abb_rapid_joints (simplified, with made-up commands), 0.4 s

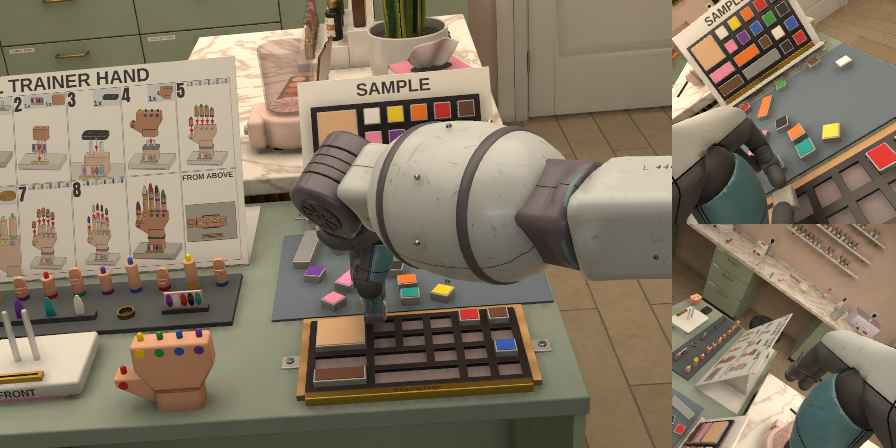R joints 119 54 -54 113 -103 105 -129, 646 -249 467, 0 0 -100, 100 0 0, 119, tips 21 -14 152, 30 130 154, 6 130 155. L joints 99 47 -88 92 110 -58 -56, 709 132 -6, 0 0 -100, 3 100 0, 8, tips 24 -37 133, 27 -75 136, 9 -55 83. Torso joints 472. Camera 718 1156 628, 2 -89 -45, -100 2 -10
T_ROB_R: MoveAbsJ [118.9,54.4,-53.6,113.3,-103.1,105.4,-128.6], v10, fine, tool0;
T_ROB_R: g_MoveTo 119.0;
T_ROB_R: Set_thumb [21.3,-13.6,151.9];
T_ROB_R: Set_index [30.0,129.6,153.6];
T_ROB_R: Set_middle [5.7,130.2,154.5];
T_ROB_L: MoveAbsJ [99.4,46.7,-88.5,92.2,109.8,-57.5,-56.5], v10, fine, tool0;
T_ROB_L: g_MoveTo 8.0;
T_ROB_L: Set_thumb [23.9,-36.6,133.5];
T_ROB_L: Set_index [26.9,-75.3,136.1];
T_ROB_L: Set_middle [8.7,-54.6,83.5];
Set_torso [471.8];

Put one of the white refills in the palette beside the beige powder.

T_ROB_R: MoveAbsJ [118.9,54.4,-53.6,113.4,-103.2,105.4,-128.6], v10, fine, tool0;
T_ROB_L: MoveAbsJ [99.2,48.0,-89.7,93.4,109.8,-55.3,-54.7], v40, fine, tool0;
T_ROB_L: g_MoveTo 0.0;
T_ROB_L: Set_thumb [24.3,-39.4,132.6];
T_ROB_L: Set_index [27.4,-71.6,134.6];
T_ROB_L: Set_middle [8.7,-54.6,83.4];
